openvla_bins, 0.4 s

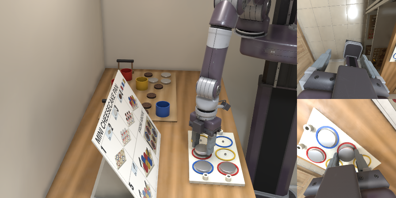R 184 162 1164, 0 88 47, -70 -33 63, 50. L 659 52 967, 0 88 48, -95 -15 28, 94. Base. Camera 1594, 0 -88 -47

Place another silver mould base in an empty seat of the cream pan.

127 135 132 128 128 128 120 128 128 128 128 128 128 255 128 128 128
